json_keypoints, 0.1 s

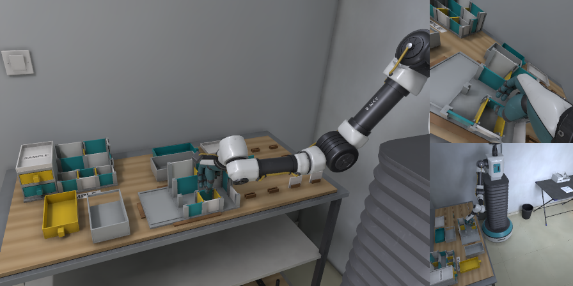R 496 -440 81, 11 -3 -99, 6 -100 4, 16, tips 15 31 124, 24 62 125, 6 63 125, -10 41 64, -22 40 58. Base. Camera 797 409 692, -32 -84 -44, -94 35 3
{"arm": {"points": [482.3, -435.7, 200.2, 494.5, -421.5, 80.2, 496.8, -457.8, 81.7], "thumb": [15.3, 31.1, 124.4], "index": [23.8, 62.1, 125.2], "middle": [6.1, 62.9, 125.2], "ring": [-9.8, 40.7, 63.9], "little": [-21.8, 39.6, 57.9]}, "base": [0.0, 0.0, 0.000]}

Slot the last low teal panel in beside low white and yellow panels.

{"arm": {"points": [475.6, -441.5, 247.3, 486.7, -426.9, 127.4, 488.8, -463.5, 128.7], "index": [23.8, 61.9, 125.2], "middle": [6.0, 62.8, 125.3], "ring": [-9.8, 40.4, 64.5], "little": [-21.4, 39.3, 58.8]}, "base": [0.0, -0.1, 0.000]}
